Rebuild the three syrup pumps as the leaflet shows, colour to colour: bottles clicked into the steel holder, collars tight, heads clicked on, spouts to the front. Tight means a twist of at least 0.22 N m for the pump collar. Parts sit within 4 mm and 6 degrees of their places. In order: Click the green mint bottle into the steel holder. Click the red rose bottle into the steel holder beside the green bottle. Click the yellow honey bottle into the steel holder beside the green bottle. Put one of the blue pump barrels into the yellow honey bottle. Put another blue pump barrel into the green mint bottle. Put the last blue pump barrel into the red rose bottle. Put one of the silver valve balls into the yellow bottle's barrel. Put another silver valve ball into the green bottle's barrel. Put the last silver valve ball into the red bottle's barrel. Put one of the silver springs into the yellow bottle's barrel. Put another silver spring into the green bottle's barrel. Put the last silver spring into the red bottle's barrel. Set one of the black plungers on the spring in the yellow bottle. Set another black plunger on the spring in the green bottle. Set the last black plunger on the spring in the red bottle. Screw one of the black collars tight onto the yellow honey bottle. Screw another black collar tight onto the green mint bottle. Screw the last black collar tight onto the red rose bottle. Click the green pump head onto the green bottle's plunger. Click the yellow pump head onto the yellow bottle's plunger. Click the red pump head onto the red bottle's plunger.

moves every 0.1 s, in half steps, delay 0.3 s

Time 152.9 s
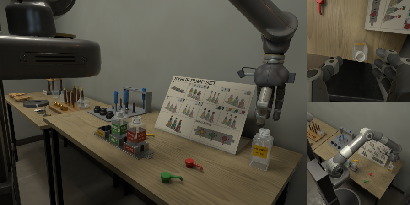C514 R599547417501600501560499580081t500447675i530551678m500551678r470551678e517422418

hold
R500500500
R500506500
R500520500
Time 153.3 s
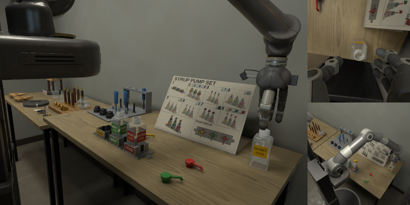C514 R600547417502600502560498580081t500447675i530551678m500551678r470551678e517422418

R500536500
R500554500
R500562500500498500500
R500558502
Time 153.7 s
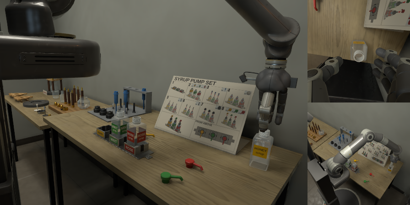C514 R600551417502600501560498580081t500447675i530551678m500551678r470551678e518425418

R498548502
R498538500e508526506
R500524500
R500512500
